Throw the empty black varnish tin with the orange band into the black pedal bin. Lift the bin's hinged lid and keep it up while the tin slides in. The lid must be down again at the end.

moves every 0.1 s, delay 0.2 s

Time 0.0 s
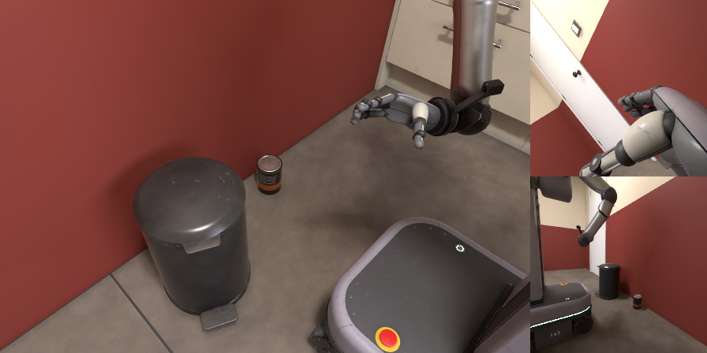C548 R546595362445488417419481556081t513490603i518589604m503590605r489590602e588546425

hold
Rt500499500i500502500
Rt500493497i500508496m500505498r500502499
Rt500486492i500515491m500512493r500508496
Rt499483488i500518487m500516489r500513492
Rt499486489i500516488m500515489r500514490
Rt500492493m500510492r500513490
Rt501497496i500504496r500509493
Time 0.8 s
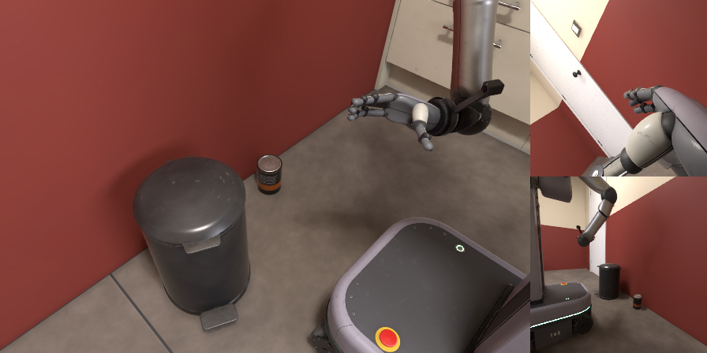C548 R546595362445488417419481556081t512474594i518604596m503603597r489600596e588546425

hold
hold
R497500512502504497500
R492500531504509493500
R488500548506514489500
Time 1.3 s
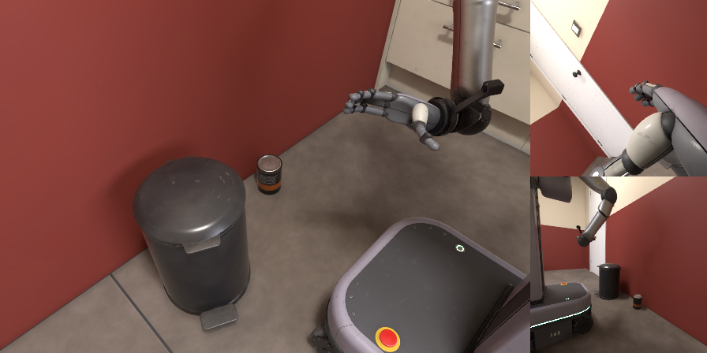C548 R546595362445488417419481556081t513469589i518610590m503611591r489611588e588546425

R486500556506516487500
R486500558506517486500
R486500558506518486500
R485500558507518486500
R485500558507518487500
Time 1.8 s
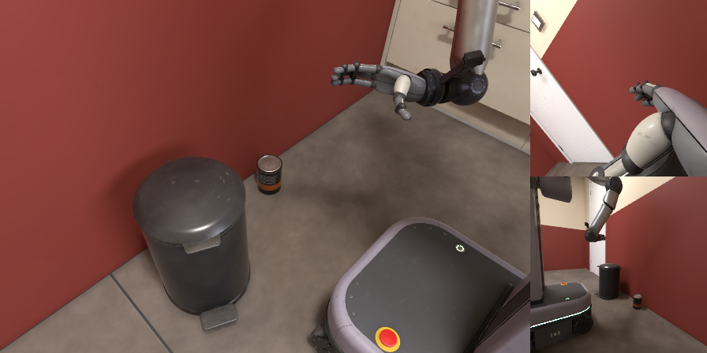C548 R539595384428505430430489571081t513469588i518610590m503611591r489611588e593537432

R484500557507517487500
R484500557507517487500e511476510
R484499557507517486500
R484499558507518486500
R484499557507518486500
